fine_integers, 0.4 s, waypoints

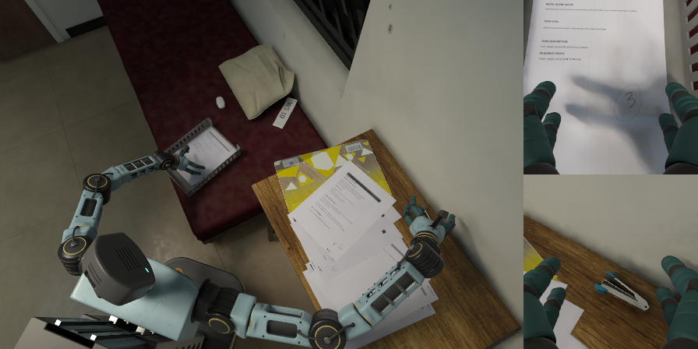R 520 -718 848, 82 -17 -55, -21 -98 0, 100, tips 19 -58 131, 19 59 131, -19 58 131, -19 -58 131. L 637 229 383, 47 -24 -85, -46 -89 0, 109, tips 19 63 131, 19 -63 131, -19 -64 131, -19 62 131. Camera 85 -377 1814, 38 17 -91, 32 -95 -4
51951,-71814,84831,26660,-2782,14432,10017,1853,-5783,13125,1857,5853,13114,-1857,5820,13105,-1857,-5847,13122,63740,22853,38342,28184,-6937,8097,10938,1853,6260,13113,1857,-6298,13136,-1857,-6363,13078,-1857,6222,13079

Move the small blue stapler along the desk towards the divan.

52132,-72018,84362,26662,-2785,14429,9980,1854,-5704,13127,1857,5844,13122,-1857,5821,13109,-1857,-5839,13130,63721,22770,45598,28162,-6943,8065,10887,1853,6183,13118,1857,-6289,13143,-1857,-6297,13078,-1857,6220,13072
